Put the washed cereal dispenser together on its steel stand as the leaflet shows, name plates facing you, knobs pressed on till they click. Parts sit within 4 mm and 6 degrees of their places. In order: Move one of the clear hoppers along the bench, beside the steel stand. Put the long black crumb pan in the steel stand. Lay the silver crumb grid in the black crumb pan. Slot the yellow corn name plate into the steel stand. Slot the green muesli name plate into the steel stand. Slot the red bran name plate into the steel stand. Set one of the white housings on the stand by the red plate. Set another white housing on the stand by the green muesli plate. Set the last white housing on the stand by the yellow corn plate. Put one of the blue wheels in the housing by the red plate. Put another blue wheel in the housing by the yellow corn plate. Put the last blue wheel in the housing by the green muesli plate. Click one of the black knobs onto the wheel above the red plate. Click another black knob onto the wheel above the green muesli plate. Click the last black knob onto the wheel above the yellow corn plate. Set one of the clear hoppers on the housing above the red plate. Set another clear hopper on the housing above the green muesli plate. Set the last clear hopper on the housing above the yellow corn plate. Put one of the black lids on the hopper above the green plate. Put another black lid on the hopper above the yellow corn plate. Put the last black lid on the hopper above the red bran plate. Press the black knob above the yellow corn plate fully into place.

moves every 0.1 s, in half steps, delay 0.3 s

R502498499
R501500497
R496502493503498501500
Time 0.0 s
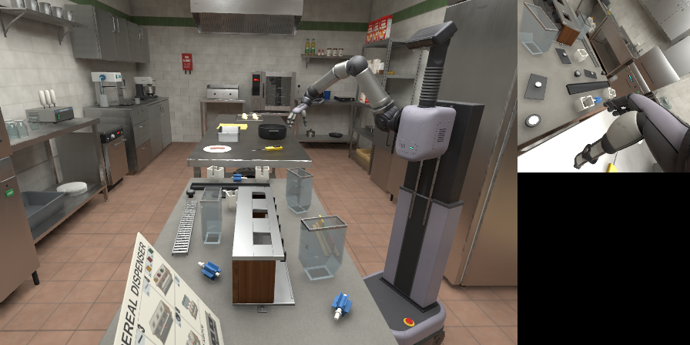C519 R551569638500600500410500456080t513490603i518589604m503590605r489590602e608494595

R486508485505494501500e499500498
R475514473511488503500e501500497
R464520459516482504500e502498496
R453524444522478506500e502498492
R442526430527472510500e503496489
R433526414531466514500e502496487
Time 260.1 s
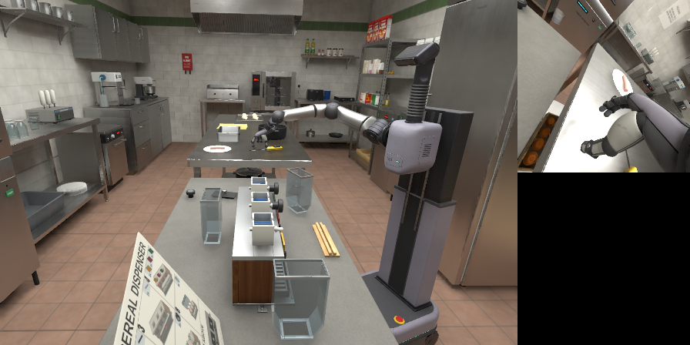C519 R501603645502600503407501536055t513505605i520573606m505573605r492534556e597550641

hold
hold
B503499503
B512497510
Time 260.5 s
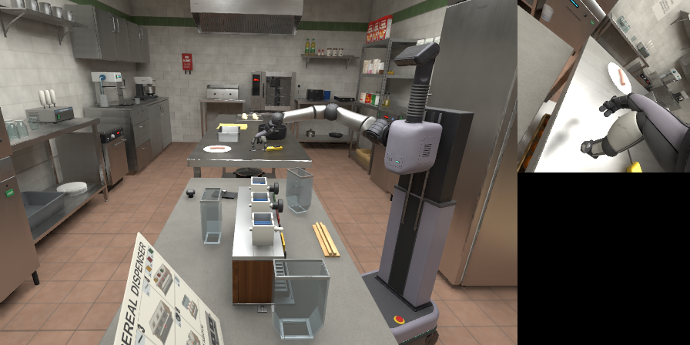C519 R500606650499600500410499543055t513505605i520573606m505573605r492534556e596551641

B524494521
B537490532
B548488542
B557486549
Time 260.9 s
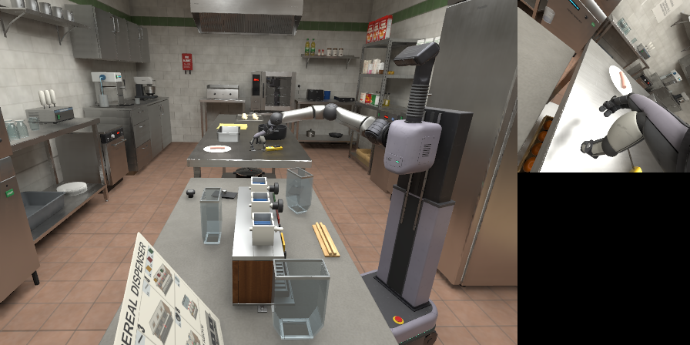C519 R496605646499600500409499541055t513505605i520573606m505573605r492534556e594551640

B562485554
B565485557
B565485557
B561486554
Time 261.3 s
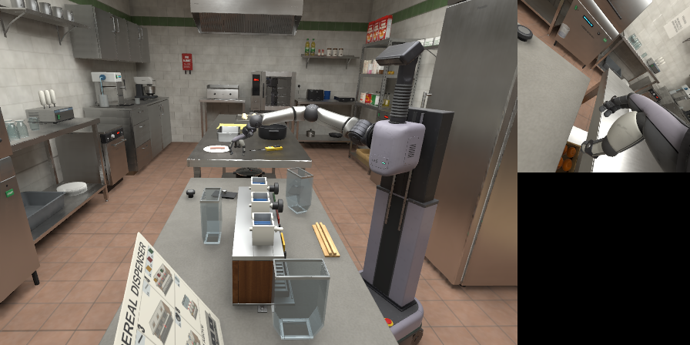C519 R470606625499600500405499531055t513505605i520573606m505573605r492534556e567551628

B555487548
B546489540
B535491531
B523494521
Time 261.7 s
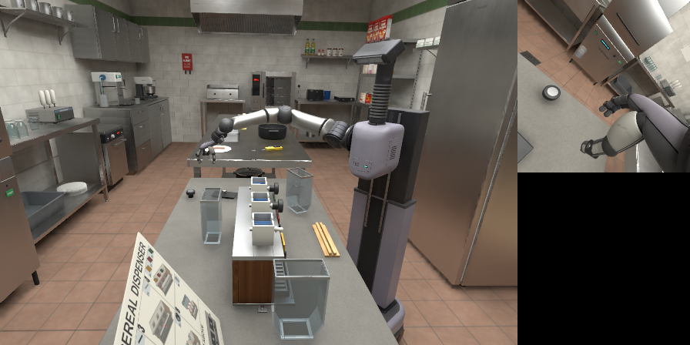C519 R432607581500600500401500514055t513505605i520573606m505573605r492534556e531551605

hold
hold
hold
hold
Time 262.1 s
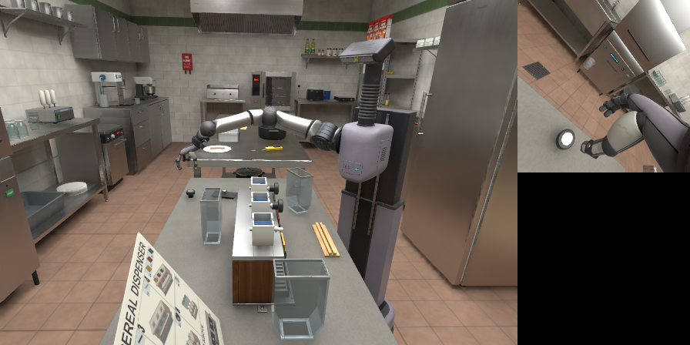C519 R418606559500600500400500506055t513505605i520573606m505573605r492534556e512551589

hold
hold
hold
hold
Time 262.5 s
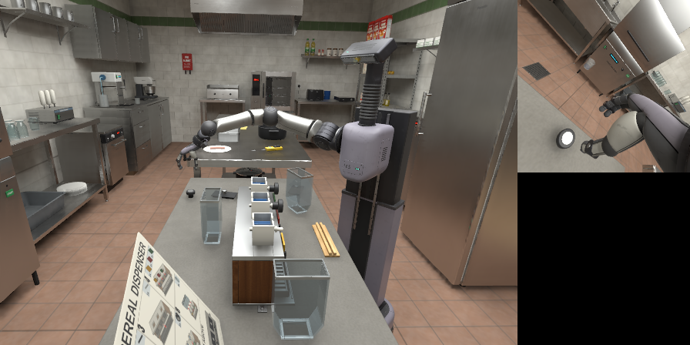C519 R419606560499600500400499506055t513505605i520573606m505573605r492534556e511551588

R504514502t500499500i500502500m500502500
R505534504
R507558508m500501500
R506574510
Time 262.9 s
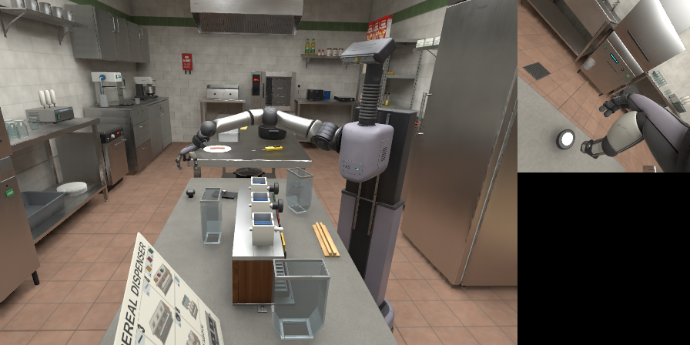C519 R419606560499600500400499506055t513505605i520573606m505573605r492534556e511551588

R505582509502502499500
R506582506
R505570504
R504558502500500500500
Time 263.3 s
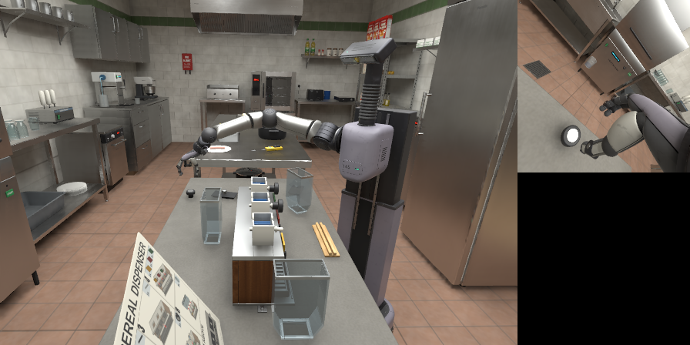C519 R419615561500600500400500506057t513504605i520574606m505575605r492534556e511553588

R503538501
hold
R502508499
hold
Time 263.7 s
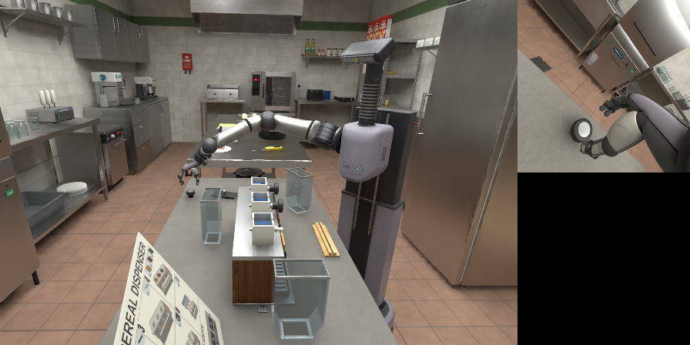C519 R419627562500600500400500507057t513504605i520574606m505575605r492534556e509556586

hold
hold
hold
R503512498
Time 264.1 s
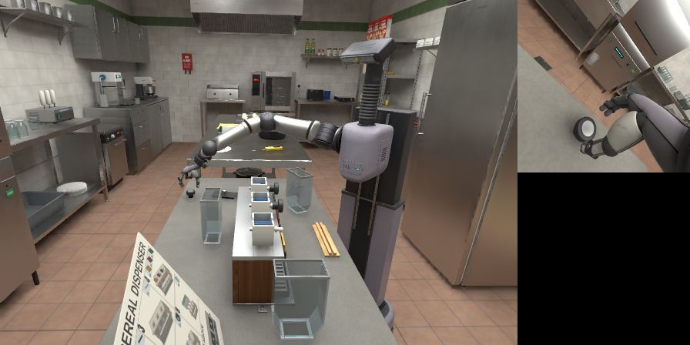C519 R419629562500600500400500507057t513504605i520574606m505575605r492534556e509557585

R505526497
R505536497
R504538500
R504532500
R504522500
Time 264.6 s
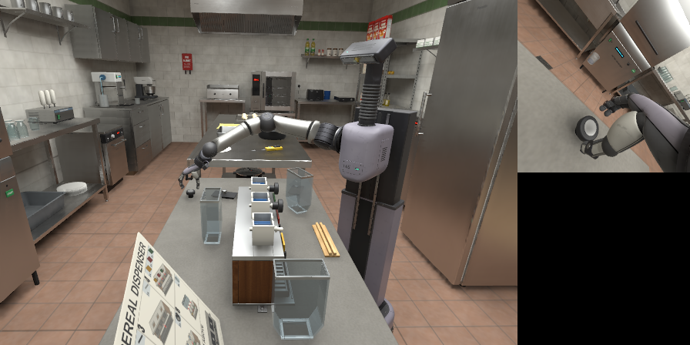C519 R420631562500600500400500506057t513504605i520574606m505575605r492534556e508557584

R503512498
R502504499
hold
hold
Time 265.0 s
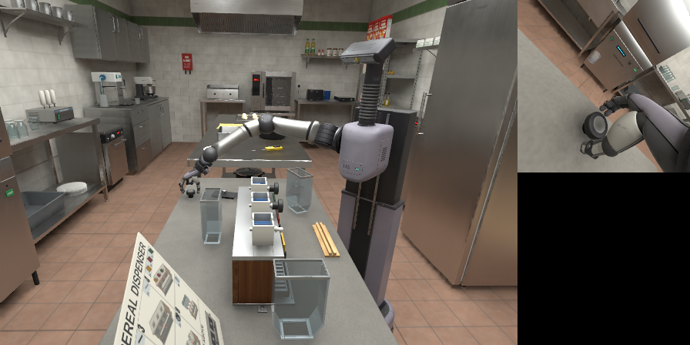C519 R420636562500600500400500506057t513504605i520574606m505575605r492534556e507559583

hold
Rt500504500i500496500m500495500
hold
Rt500504500i500496500m500495500
Rt500504500i500496500m500495500
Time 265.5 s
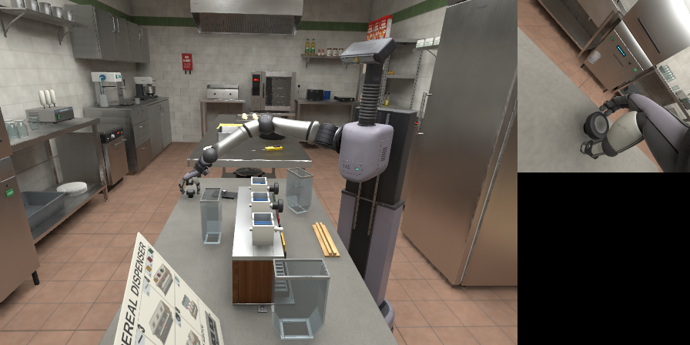C519 R420637562500600500400500507057t513504605i520574606m505574605r492534556e507559582

Rt500504500i500496500m500495500
Rt500504500i500496500m500495500
Rt500504500i500495500m500495500
Rt500504500i500495500m500495500
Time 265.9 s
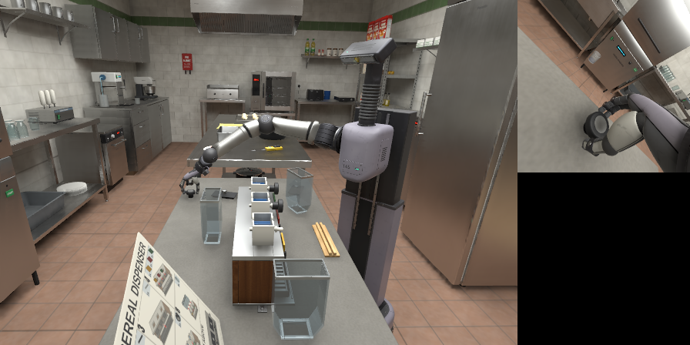C519 R420637562500600500400500507046t513509605i520569606m505567605r492534556e507559582

Rt500504500i500494500m500494500
Rt500499500i500494500m500500499
Rt500507499i499496499m500496499
Rt501522496i499491498m500491497r500500498
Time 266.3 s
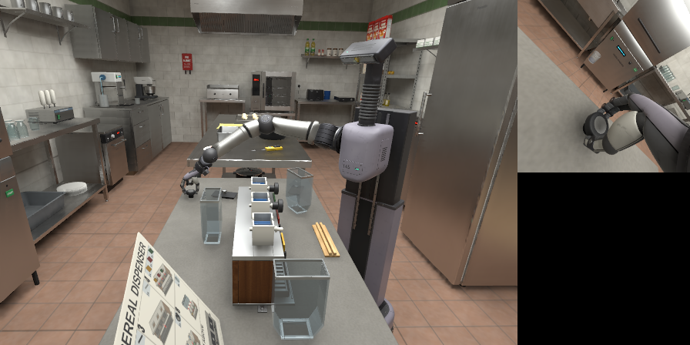C519 R420637562500600500400500507038t513513605i520564606m505563606r492534556e507559582

Rt503533490i498487496m499485495
Rt502526493i499489497m499488496r500500497
Rt502526493i498487497m500486496
Rr500500498
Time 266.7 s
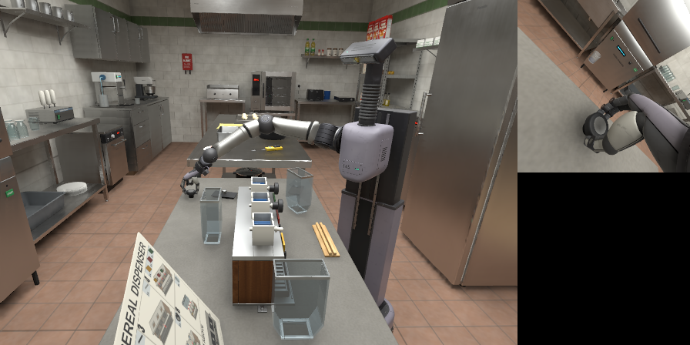C519 R420637562500600500400500507035t513513605i520561606m505561605r492534555e507559582

Rr500500498
hold
Rm499486495r500500498
hold
R502494499r500500498
